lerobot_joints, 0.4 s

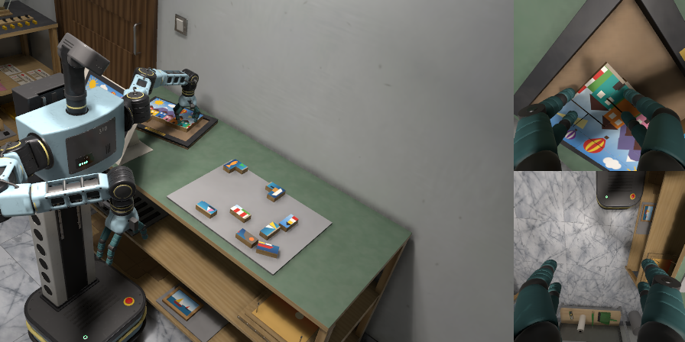R joints 113 48 -97 101 -73 97 144, 461 -191 290, 0 0 -100, 0 100 0, 112, tips 19 -66 131, 19 66 131, -19 66 131, -19 -66 131. L joints 98 136 -111 51 -84 75 151, -109 739 57, 0 0 -100, -56 -83 0, 65, tips 18 40 131, 19 -41 131, -19 -40 131, -19 40 131. Torso joints 703. Base. Camera 1186 -836 1301, -38 71 -59, 81 56 15
{"right_j1.pos": 112.7, "right_j2.pos": 47.6, "right_j3.pos": -97.0, "right_j4.pos": 101.4, "right_j5.pos": -73.0, "right_j6.pos": 96.7, "right_j7.pos": 143.8, "right_grip.pos": 100, "right_thumb_x.pos": 18.6, "right_thumb_y.pos": -65.8, "right_thumb_z.pos": 131.2, "right_index_x.pos": 18.6, "right_index_y.pos": 65.7, "right_index_z.pos": 131.2, "right_middle_x.pos": -18.6, "right_middle_y.pos": 65.7, "right_middle_z.pos": 131.2, "right_ring_x.pos": -18.6, "right_ring_y.pos": -65.7, "right_ring_z.pos": 131.2, "left_j1.pos": 97.6, "left_j2.pos": 136.5, "left_j3.pos": -110.8, "left_j4.pos": 51.2, "left_j5.pos": -84.3, "left_j6.pos": 74.6, "left_j7.pos": 150.7, "left_grip.pos": 58, "left_thumb_x.pos": 18.4, "left_thumb_y.pos": 40.4, "left_thumb_z.pos": 130.7, "left_index_x.pos": 18.6, "left_index_y.pos": -40.9, "left_index_z.pos": 131.2, "left_middle_x.pos": -18.6, "left_middle_y.pos": -40.3, "left_middle_z.pos": 131.0, "left_ring_x.pos": -18.6, "left_ring_y.pos": 40.4, "left_ring_z.pos": 130.8, "t1.pos": 702.7, "forward.pos": 0.0, "left.pos": 0.0, "turn_left.pos": 0.0}

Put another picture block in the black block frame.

{"right_j1.pos": 112.7, "right_j2.pos": 47.6, "right_j3.pos": -97.0, "right_j4.pos": 101.4, "right_j5.pos": -73.0, "right_j6.pos": 96.7, "right_j7.pos": 143.8, "right_grip.pos": 100, "right_thumb_x.pos": 18.6, "right_thumb_y.pos": -65.8, "right_thumb_z.pos": 131.2, "right_index_x.pos": 18.6, "right_index_y.pos": 65.7, "right_index_z.pos": 131.2, "right_middle_x.pos": -18.6, "right_middle_y.pos": 65.7, "right_middle_z.pos": 131.2, "right_ring_x.pos": -18.6, "right_ring_y.pos": -65.7, "right_ring_z.pos": 131.2, "left_j1.pos": 96.6, "left_j2.pos": 137.7, "left_j3.pos": -110.1, "left_j4.pos": 55.1, "left_j5.pos": -84.8, "left_j6.pos": 74.5, "left_j7.pos": 151.9, "left_grip.pos": 49, "left_thumb_x.pos": 18.4, "left_thumb_y.pos": 35.4, "left_thumb_z.pos": 130.7, "left_index_x.pos": 18.6, "left_index_y.pos": -30.9, "left_index_z.pos": 131.2, "left_middle_x.pos": -18.6, "left_middle_y.pos": -35.3, "left_middle_z.pos": 131.0, "left_ring_x.pos": -18.6, "left_ring_y.pos": 35.4, "left_ring_z.pos": 130.8, "t1.pos": 702.7, "forward.pos": 0.2, "left.pos": 0.0, "turn_left.pos": 0.0}
